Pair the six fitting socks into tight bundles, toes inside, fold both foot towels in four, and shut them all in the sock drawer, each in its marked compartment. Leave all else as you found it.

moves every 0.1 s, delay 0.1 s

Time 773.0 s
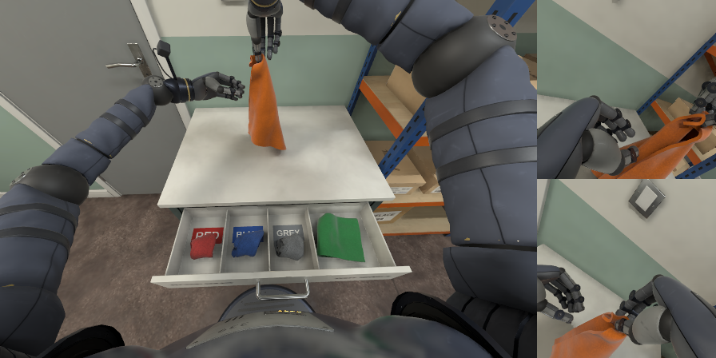C552 R495543384500599514496486599000t517542625i523556626m505553626r488547622l473549609e565525319 L478570389596526486486500401011t515465624i521440625m504439625r488439621l473437609e401571298 E495552

L503520500500505502500i500499500
L503520501500506502500
L503520501501505502500
L502520501501505502500
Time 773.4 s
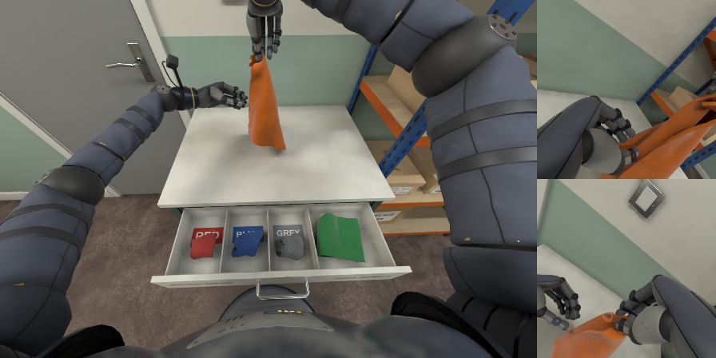C552 R495543384500599514496486599000t517542625i523556626m505553626r488547622l473549609e565525319 L480579389593529479478500402013t515467625i521440625m504439625r488439621l473437609e406575300 E495552

L502518500500505502500
L502515500500504502500
L501509500
hold
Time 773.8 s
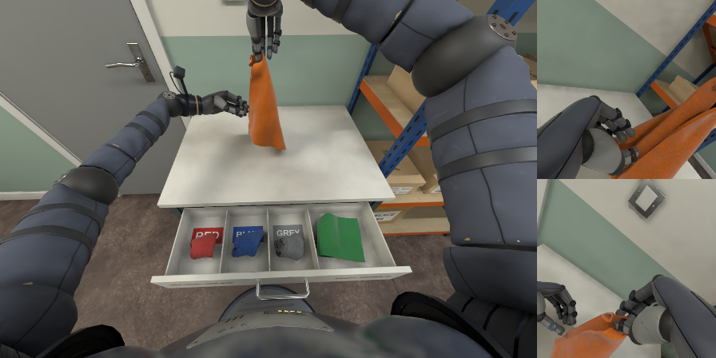C552 R495543384500599514496486599000t517542625i523556626m505553626r488547622l473549609e565525319 L480585389591531474472500404013t515467625i521439625m504439625r488439621l473437609e410577301 E495552

hold
hold
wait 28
L501500498
L502501496
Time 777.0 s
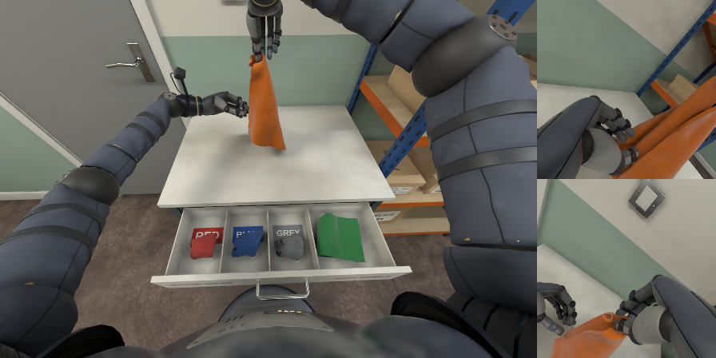C552 R495543384500599514496486599000t517542625i523556626m505553626r488547622l473549609e565525319 L480585389591531474473500404013t515467625i521439625m504439625r488439621l473437609e410577301 E495552

L503502496
L503501496
L504501498
L505502500
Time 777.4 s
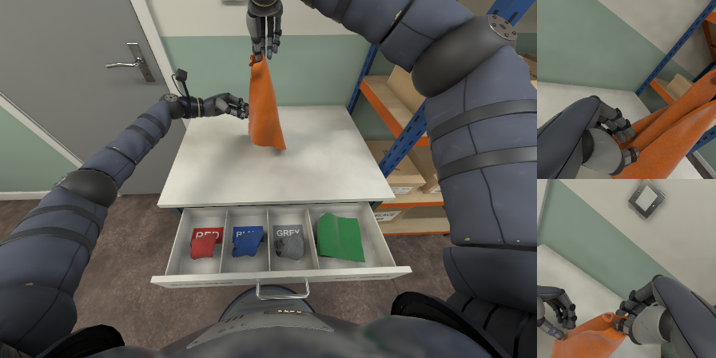C552 R495543384500599514496486599000t517542625i523556626m505553626r488547622l473549609e565525319 L482586387591531474473500404013t515467625i521439625m504439625r488439621l473437609e409578300 E495552

L506502501
L506502502
L505501504
L504501505
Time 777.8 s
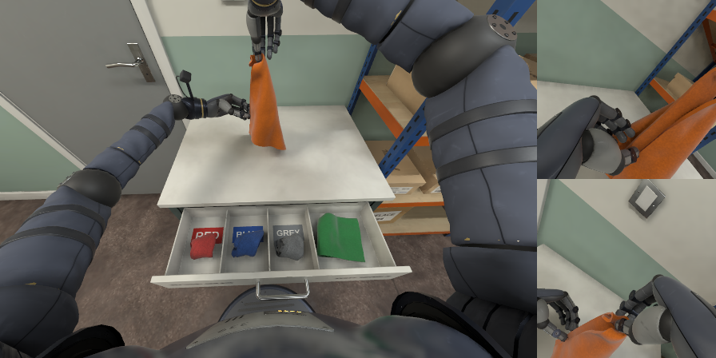C552 R495543384500599514496486599000t517542625i523556626m505553626r488547622l473549609e565525319 L484587388591531474473500404013t515467625i521439625m504439625r488439621l473437609e411578301 E495552

L505500503
L505501501
L505501500
L505501499
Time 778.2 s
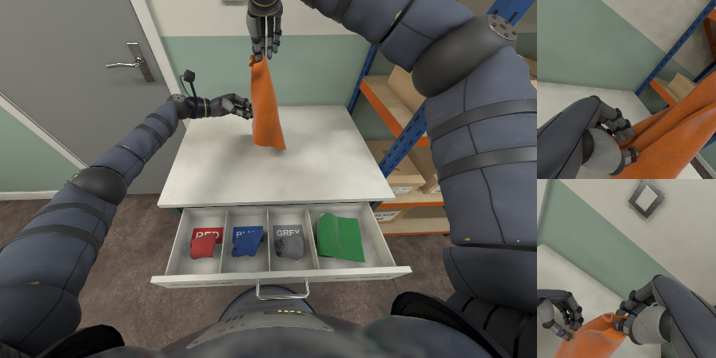C552 R495543384500599514496486599000t517542625i523556626m505553626r488547622l473549609e565525319 L486587389591531474473500404013t515467625i521439625m504439625r488439621l473437609e413578302 E495552

L506501499
L506501499e499497499
L505501499e500498500
L504500499
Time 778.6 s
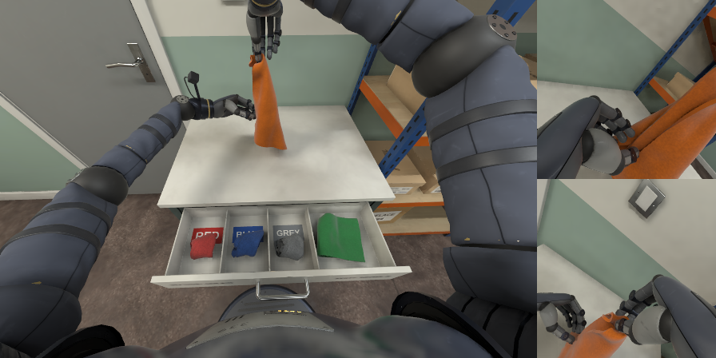C552 R495543384500599514496486599000t517542625i523556626m505553626r488547622l473549609e565525319 L489588389591531474473500404013t515467625i521439625m504439625r488439621l473437609e413578303 E495552

L503500499
hold
hold
hold
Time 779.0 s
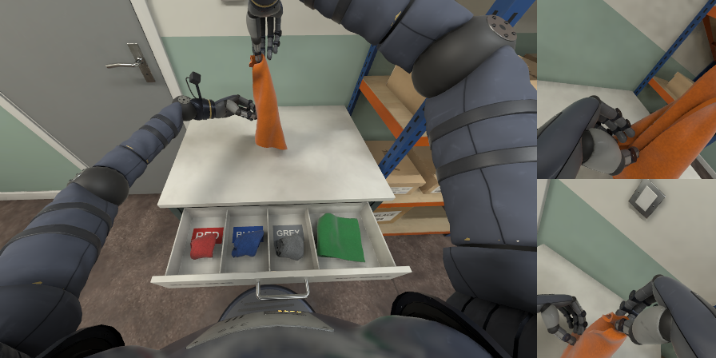C552 R495543384500599514496486599000t517542625i523556626m505553626r488547622l473549609e565525319 L489588389591531474473500404013t515467625i521439625m504439625r488439621l473437609e414578303 E495552

hold
hold
L500503500
L500506499501500502500
L499509498501500503500
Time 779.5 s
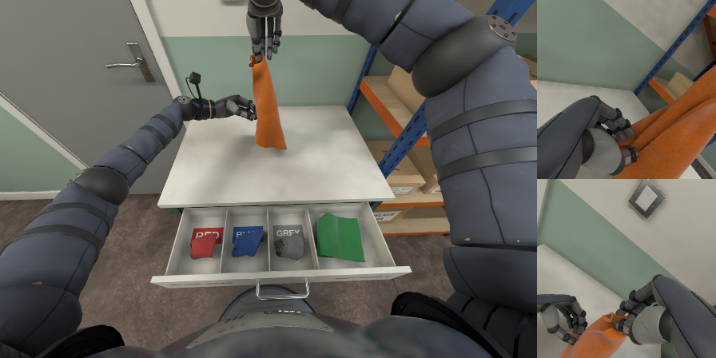C552 R495543384500599514496486599000t517542625i523556626m505553626r488547622l473549609e565525319 L489589389591532474473500404013t515467625i521439625m504439625r488439621l473437609e414579302 E495552

L499510498501501503500
L499510498
L499510498501501503500
L499510498501501503500
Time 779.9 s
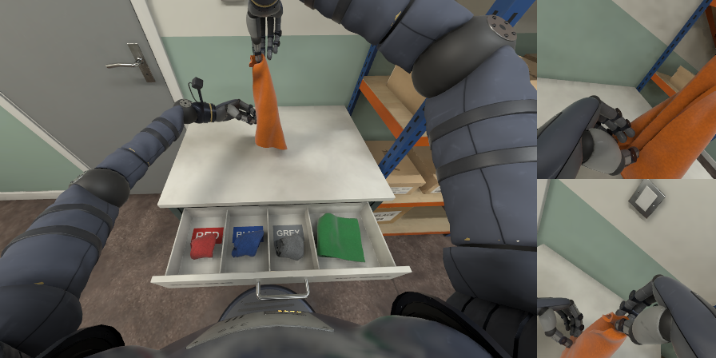C552 R495543384500599514496486599000t517542625i523556626m505553626r488547622l473549609e565525319 L489593388590535474472500404013t515467625i521439625m504439625r488439621l473437609e414580302 E495552

L499509498501501503500
L499509498
L499507498501501502500
L500504499
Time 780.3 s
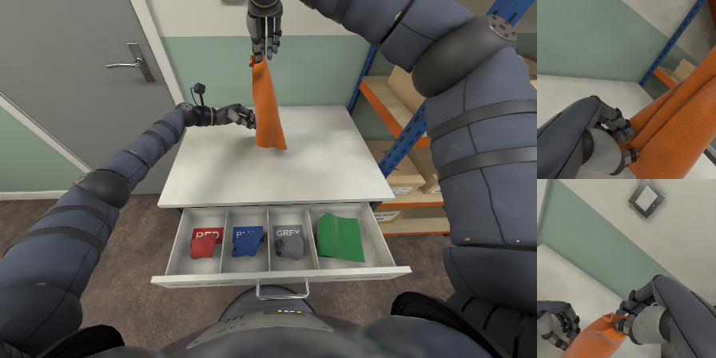C552 R495543384500599514496486599000t517542625i523556626m505553626r488547622l473549609e565525319 L488598387588539473470500405013t515467625i521439625m504439625r488439621l473437609e414581302 E495552

L501501499500500501500
hold
L500500500
hold
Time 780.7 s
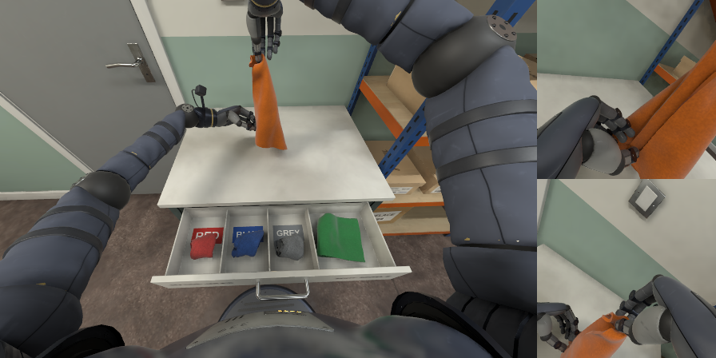C552 R495543384500599514496486599000t517542625i523557627m505553626r488547622l473549609e565525319 L488599387587541473470500405013t515467625i521439625m504439625r488439621l473437609e414581302 E495552

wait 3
R500499498500498500500 L495500499t500501500i500498500m500498500r500498500l499499500
R500498496500496500500 L489500499500501501500t500508500i500491500m500491500r500491500l499491500
R500497496500496500500 L486500499t500508500
R500497495500496500500 L486499499501501501500l500494500
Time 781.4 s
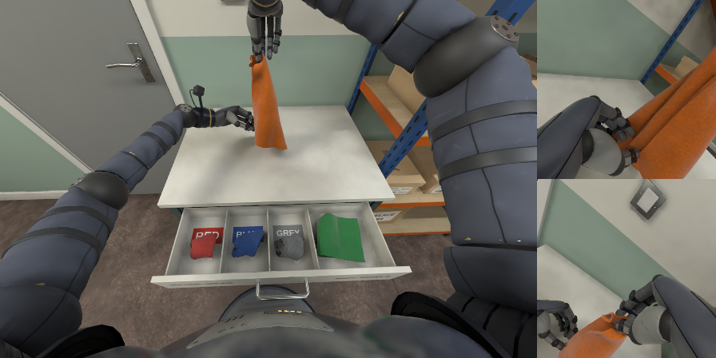C552 R495543383499599514493486599000t517542625i523557627m505553626r488547622l473549609e567525319 L485599387587541472469500405023t515472625i521434625m504434625r488433621l472431609e412580301 E495552

R500498495500495500500 L486499499501502501500
R501499495499495500500e507498498 L486499499500502501500
R501499495499495500500 L486500499500502501500
R500498494500494500500 L486500499500502502500e496494499
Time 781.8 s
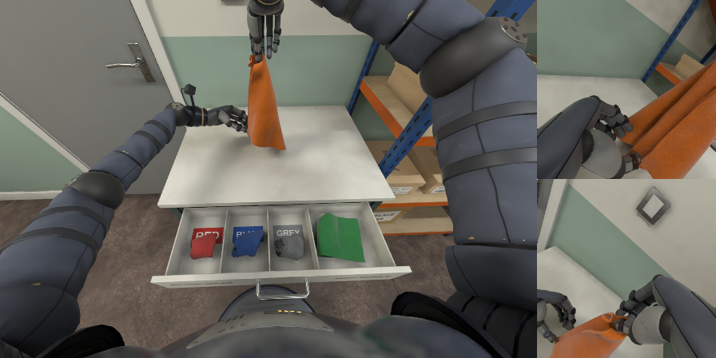C552 R495542381498599514486486598000t517542625i523557627m505553626r488547622l473549609e569524318 L479599386585543470467500406030t515475625i521431625m504431625r488430621l472428609e411580301 E495552

R500499493500494500500 L487499499e495493500
R501500494500494500500 L487499499501501501500
R501500494500493500500 L488500499501502501500
R500500494500493500500 L489499500500502501500
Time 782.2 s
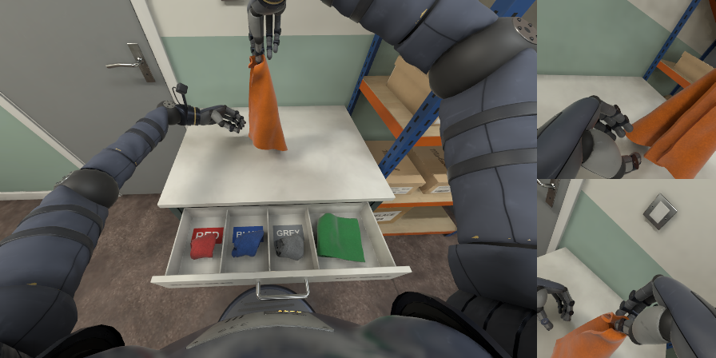C552 R495542379497599514477486596000t517542625i523557627m505553626r488547622l473549609e573526318 L473599386584545469465500406030t515475625i521431625m504431625r488430621l472428609e409578301 E495552

R500499494500494500500 L491499500500502501500
R500500494499495500500 L492499500501502501500
R501500494499495500500 L493500500501502501500
R501500495500496501500 L494500500
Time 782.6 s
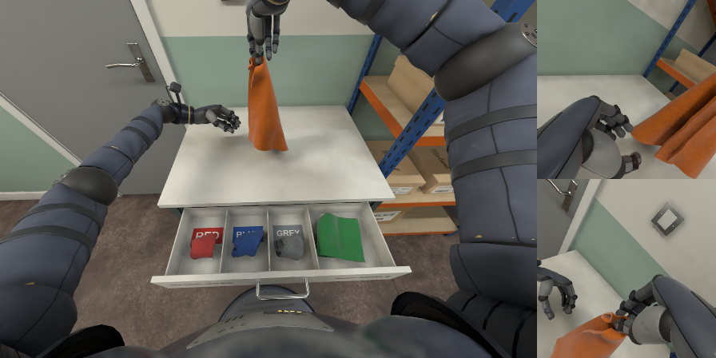C552 R495542376496599513468487594000t517542625i523557627m505553626r488547622l473549609e575527318 L469598386582546467462500407030t515475625i521431625m504431625r488430621l472428609e410576301 E495552

L497500500500501501500
R500499499500499500500
hold
hold
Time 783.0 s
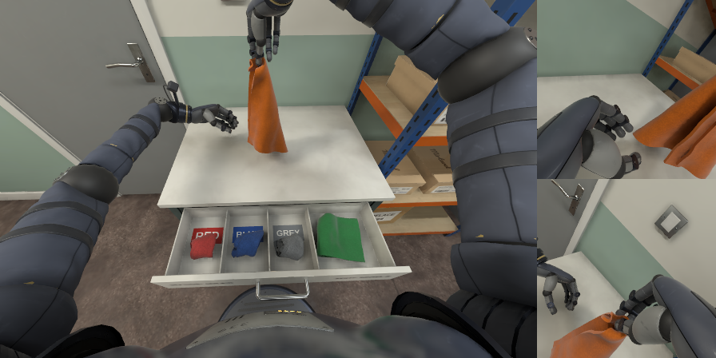C552 R495542375495599513465486593000t517542625i523557627m505553626r488547622l473549609e576527318 L468598386581547466461500408030t515475625i521431625m504431625r488430621l472428609e410576302 E495552

R500500500
R500500500
hold
hold
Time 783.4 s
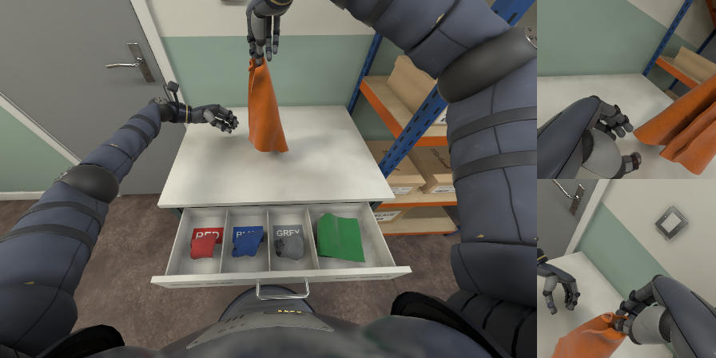C552 R495542375495599513465486593000t517542625i523557627m505553626r488547622l473549609e576527318 L468599386581547466461500408030t515475625i521431625m504431625r488430621l472428609e410576302 E495552

hold
hold
hold
hold
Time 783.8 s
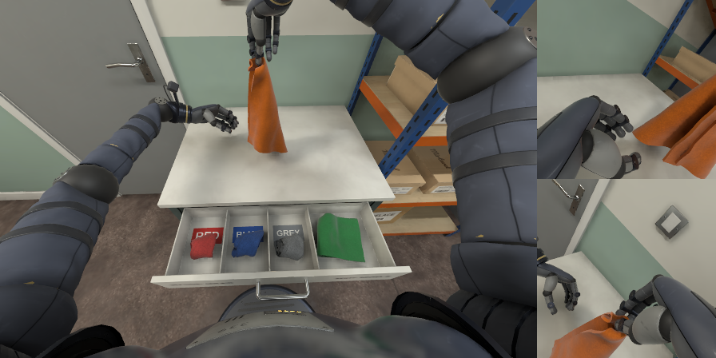C552 R495542375495599513466486593000t517542625i523557627m505553626r488547622l473549609e576527318 L468599386581547466461500408030t515475625i521431625m504431625r488430621l472428609e410576302 E495552

hold
hold
hold
hold
